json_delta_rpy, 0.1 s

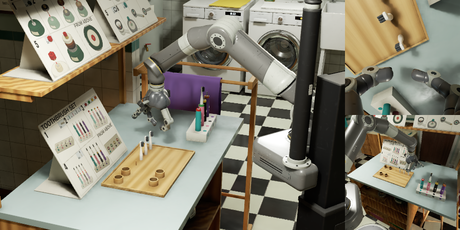R 652 258 948, 6 -6 -100, 98 17 5, 31, tips 0 -29 158, 30 125 157, 0 26 160, -30 124 157. Camera -1173 1296 1867, 79 -48 -38, -52 -86 0

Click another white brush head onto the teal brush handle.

{"arm": {"position": {"x": -1.1, "y": 4.3, "z": -7.0}, "grip": 0.16, "thumb": {"thumb_x": 0.0, "thumb_y": 0.0, "thumb_z": -2.0}, "index": {"index_x": 0.0, "index_y": -1.1, "index_z": 0.7}, "middle": {"middle_x": 0.0, "middle_y": -2.0, "middle_z": -2.0}, "ring": {"ring_x": 0.0, "ring_y": -0.5, "ring_z": 1.4}}}
